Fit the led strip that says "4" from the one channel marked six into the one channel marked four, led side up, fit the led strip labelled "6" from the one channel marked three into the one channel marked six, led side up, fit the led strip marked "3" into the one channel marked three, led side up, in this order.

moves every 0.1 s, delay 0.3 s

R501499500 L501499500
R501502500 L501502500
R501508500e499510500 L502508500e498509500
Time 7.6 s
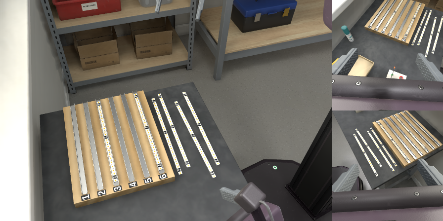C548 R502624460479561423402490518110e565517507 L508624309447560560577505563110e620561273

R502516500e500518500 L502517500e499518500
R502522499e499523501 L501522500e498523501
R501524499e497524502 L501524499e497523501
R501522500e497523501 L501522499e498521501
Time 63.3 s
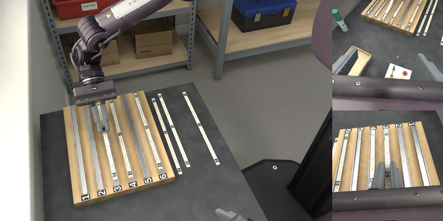C548 R452669387524561425404501470009e511592453 L508644309447560560577505563110e621582273

Re501504493
hold
hold
hold
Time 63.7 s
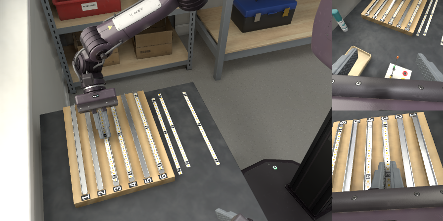C548 R452675387523562425404501471009e511596449 L508644309447560560578505563110e621581273

hold
hold
R502498501
hold
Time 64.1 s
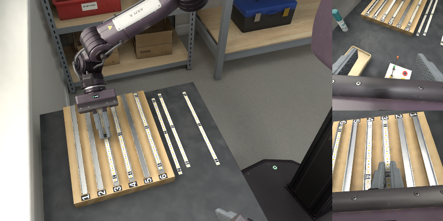C548 R452675387523562425404501471009e511596449 L508644309447560560578505563110e621581273

hold
hold
hold
R503499501500500500510
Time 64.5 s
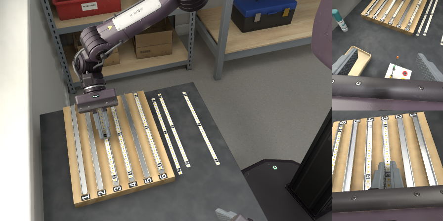C548 R452675387524562425404501471009e511596449 L508644309447560560578505563110e621581273

R503499501500500500506
hold
hold
hold
hold
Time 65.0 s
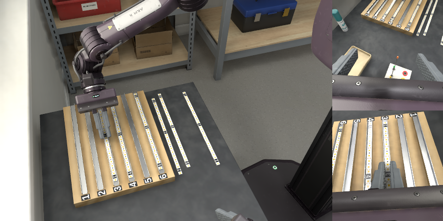C548 R452675387524562425404501471009e511596449 L508644309447560560578505563110e621581273

R502498500
R501496500499500502500
R499495499499500503500
R497496499498500505500e500500502
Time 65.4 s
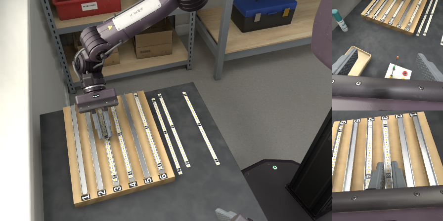C548 R452675387524562425404501471015e511596449 L508644309447560560578505563110e621581273

R495498499498500506500e500500504
R497501500499500504500
R500503500499500502500
R501504500
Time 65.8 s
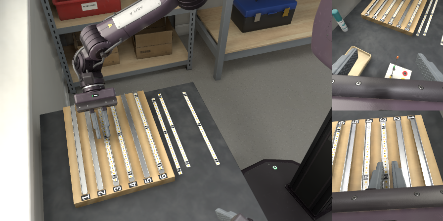C548 R450674386521561424405496470015e511595451 L508644309447560560578505563110e621581273

R502504500500500501500
hold
hold
hold
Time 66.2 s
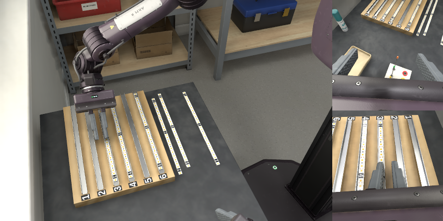C548 R449676386519561423405492470015e512596451 L508644309447560560578505563110e621581273

hold
R502492500
R502484501500500500540
R506474505500500500540
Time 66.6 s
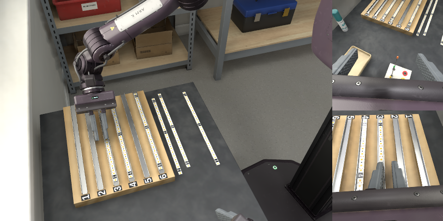C548 R449676386518561423405491470015e512597451 L508644309447560560578505563110e621581273

R512469512500500499540
R520466520499500498540
R527465526499500497540
R530464529499500497540
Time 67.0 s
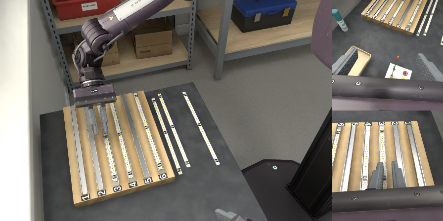C548 R450670387519561423405492470015e511592457 L508645308447560560578505563110e621581273

R530465529499499496540
R530466528499499496540
R529467527499499496528
R525472523
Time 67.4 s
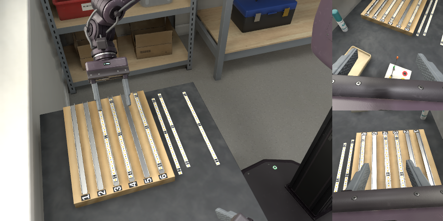C548 R461653399520560422404495471075e516584479 L508644309447560560578505563110e621581273

R519477518499500498500
R513484513499500498500
R509490508
R505495503500499499500
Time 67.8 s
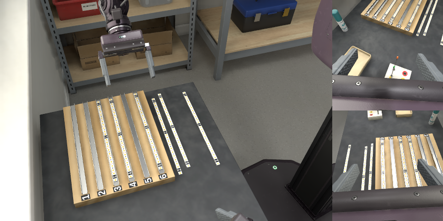C548 R472641410523558422404498470110e526578494 L508644309447560560578505563110e621581273

hold
hold
hold
hold
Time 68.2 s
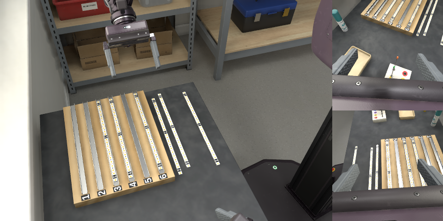C548 R475637413524557422405500470110e529577498 L508644309447560560578505563110e621581273

hold
hold
hold
hold
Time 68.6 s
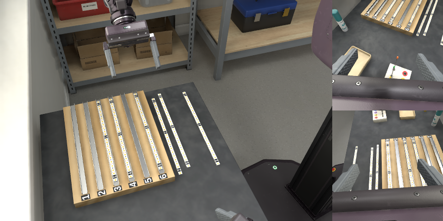C548 R475637413524557422405500470110e529577498 L508644309447560560578505563110e621581273

hold
hold
hold
hold
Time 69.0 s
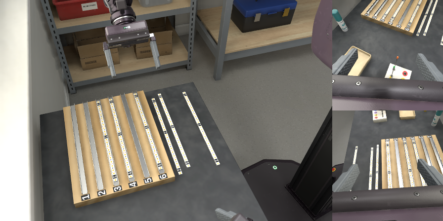C548 R475637413525557422405500470110e529577498 L508644309447560560578505563110e621581273

done
